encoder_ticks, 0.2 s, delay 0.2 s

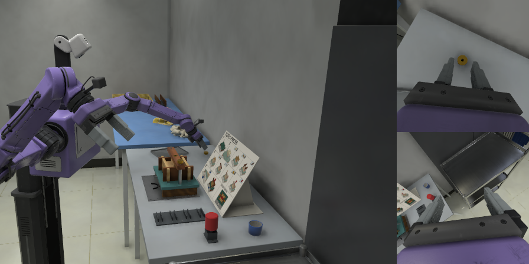R joints 144 89 84 92 52 110 -27, 471 -559 1246, 74 -5 -67, -10 -99 -4, 94. L joints 109 74 44 67 71 41 29, 571 686 836, 49 35 -80, 58 -81 0, 41. Torso joints 696. Base. Camera 759 -1408 1526, -10 96 -27, 99 11 3
3688,3065,3003,3098,2640,3295,1742,94,3290,2892,2554,2812,2861,2514,2375,41,696,0,0,2048

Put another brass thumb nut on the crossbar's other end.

3687,3064,3002,3097,2640,3294,1742,94,3240,2852,2560,2758,2914,2486,2368,41,696,0,0,2048
